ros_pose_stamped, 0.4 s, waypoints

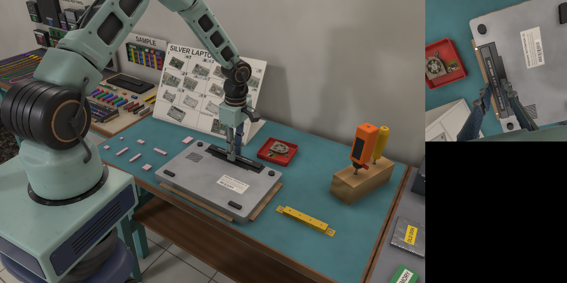R 534 -116 55, 0 -1 -100, -99 12 0, 26. Base. Camera -277 -503 709, 72 41 -56, 49 -87 -2
pose: {position: {x: 0.5344, y: -0.1163, z: 0.0549}, orientation: {x: 0.664, y: -0.747, z: 0.003, w: 0.001}}
gripper: {position: 0.0262}
base: {forward: 0.0000, left: 0.0000, turn_left: 0.000}

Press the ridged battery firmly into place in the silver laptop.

pose: {position: {x: 0.5351, y: -0.1164, z: 0.0549}, orientation: {x: 0.664, y: -0.747, z: 0.004, w: 0.001}}
gripper: {position: 0.0350}
base: {forward: 0.0000, left: -0.0001, turn_left: 0.000}
